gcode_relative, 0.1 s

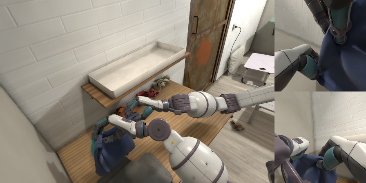R 1019 84 312, 69 50 -52, 71 -35 61, 3, tips 21 43 153, 30 67 156, 7 66 154. L 1109 211 319, 73 42 -55, -69 39 -61, 2, tips 21 -50 151, 31 -72 153, 6 -73 154. Base. Camera 825 540 844, 23 -76 -61, -97 -20 -11

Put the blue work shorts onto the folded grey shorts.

T1 G91 G1 X1.1 Y2.4 Z-0.5 A0.0 B0.0 C0.0 S0.0
T2 G91 G1 X1.2 Y2.5 Z-0.8 A0.0 B0.0 C0.0 S0.0
